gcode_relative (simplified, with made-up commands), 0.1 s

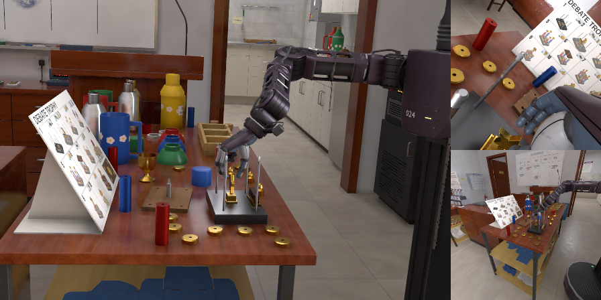R 609 -131 863, 2 -2 -100, 97 -26 2, 21, tips 12 23 105, 20 56 105, 5 56 105, -8 34 55, -18 32 49. Base. Camera 1244 1039 1245, -45 -86 -23, -89 45 5

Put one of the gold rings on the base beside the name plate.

G91 G1 X-0.4 Y0.4 Z22.4 A0.9 B0.0 C-0.3 S26.1
